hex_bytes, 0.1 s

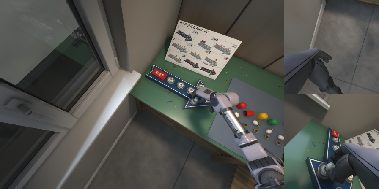R 356 840 292, 0 100 -2, -62 2 79, 18, tips 15 31 124, 22 64 125, 5 63 124, -11 40 61, -27 38 55. L -158 1073 -441, 30 61 -74, 20 -79 -57, 96, tips 15 12 123, 26 -105 124, 5 -106 125, -16 -106 122, -40 -102 103. Base. Camera 1733, 0 93 36, 100 0 0

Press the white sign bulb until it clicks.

800800800804808A56F87800800800800800800800800800800800800800800800800800800800800800000800800800800800800800800800800800800800800800800800800
